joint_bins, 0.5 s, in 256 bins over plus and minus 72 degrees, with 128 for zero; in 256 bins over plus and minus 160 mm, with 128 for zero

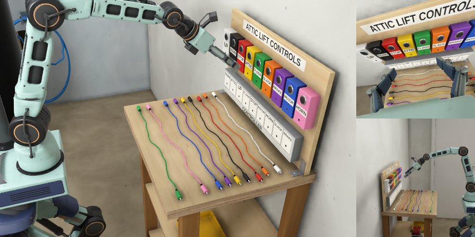R joints 13 12 16 93 0 27 -5, 693 29 284, 74 8 -66, 11 -99 0, 123. Torso joints 268. Base. Camera 159 -1032 823, 27 79 -55, 95 -32 0

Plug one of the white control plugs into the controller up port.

144 145 156 127 143 130 85 88 129 128 128 128
